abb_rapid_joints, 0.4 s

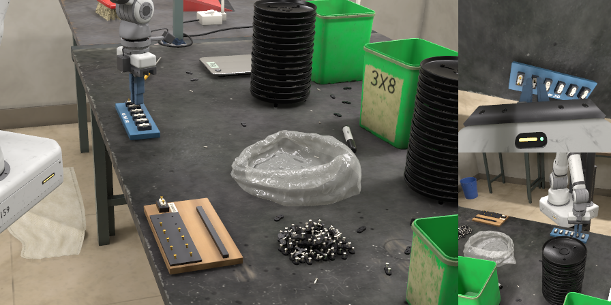R joints -68 23 116 0 42 -167, 235 427 806, 0 -1 -100, 82 -57 0, 9. Torso joints 356. Camera 919 -1003 1385, -27 87 -42, 95 31 3
MoveAbsJ [-67.8,22.6,115.8,-0.1,42.0,-167.3], vmax, fine, tool0;
g_MoveTo 8.8;
Set_torso [355.6];

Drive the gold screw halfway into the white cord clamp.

MoveAbsJ [-67.8,22.9,115.8,-0.1,41.8,-166.3], vmax, fine, tool0;
g_MoveTo 0.4;
